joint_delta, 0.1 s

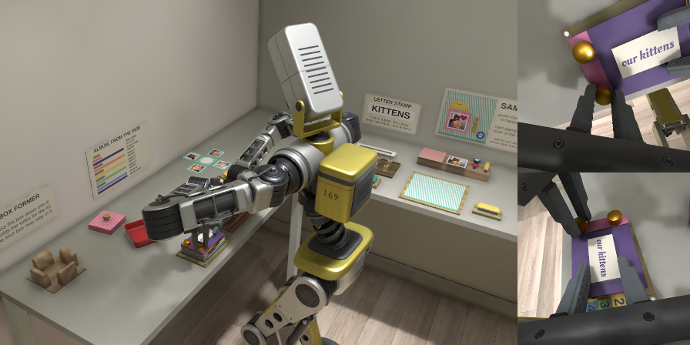R joints 74 14 -106 104 -111 20 0, 306 170 58, -8 82 -57, 100 9 0, 34. L joints 99 73 -121 140 -105 74 37, 272 254 62, 0 0 -100, -51 -86 0, 21. Torso joints 394. Base. Camera -529 1112 1007, 49 -71 -50, -81 -58 3

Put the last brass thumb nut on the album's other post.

R499500501500495501501496 L518496480500501494248498 B500500500
